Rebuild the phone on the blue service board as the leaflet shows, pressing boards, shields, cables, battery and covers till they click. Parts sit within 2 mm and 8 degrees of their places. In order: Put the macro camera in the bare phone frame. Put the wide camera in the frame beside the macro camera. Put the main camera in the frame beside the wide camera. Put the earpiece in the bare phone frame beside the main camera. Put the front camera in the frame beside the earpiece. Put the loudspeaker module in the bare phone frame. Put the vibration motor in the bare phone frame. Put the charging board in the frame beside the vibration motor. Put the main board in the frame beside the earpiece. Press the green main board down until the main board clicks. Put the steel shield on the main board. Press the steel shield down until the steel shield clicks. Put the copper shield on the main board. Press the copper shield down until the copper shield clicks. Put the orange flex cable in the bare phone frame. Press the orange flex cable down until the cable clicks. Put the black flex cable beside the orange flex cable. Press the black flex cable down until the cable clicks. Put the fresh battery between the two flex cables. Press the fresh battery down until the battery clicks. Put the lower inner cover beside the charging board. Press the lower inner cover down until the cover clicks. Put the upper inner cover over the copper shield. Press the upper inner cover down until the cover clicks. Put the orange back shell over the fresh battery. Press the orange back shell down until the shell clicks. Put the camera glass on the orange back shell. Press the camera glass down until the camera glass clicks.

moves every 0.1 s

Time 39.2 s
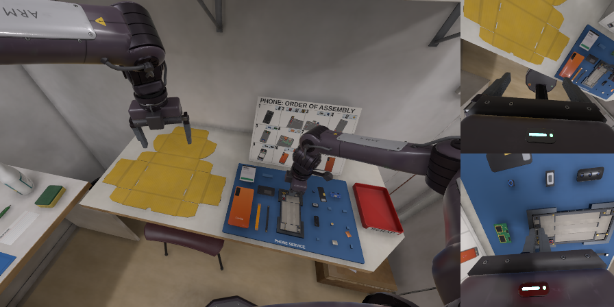C548 R562667350500600500479500402007e602562299 L456592344500600500599500514110e419503278

hold
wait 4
R499499498
hold
R499500498
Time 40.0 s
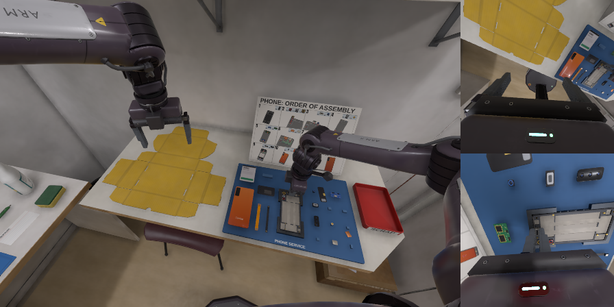C548 R562667350500600500479500402007e602562298 L456592344500600500599500514110e420503278

R500501499
R500502499
R499502498
hold
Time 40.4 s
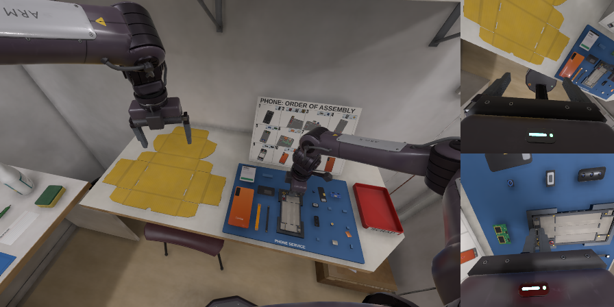C548 R562669350500600500479500402007e602562298 L456592344500600500599500514110e420503278

hold
hold
R500499499500499500505
hold
hold
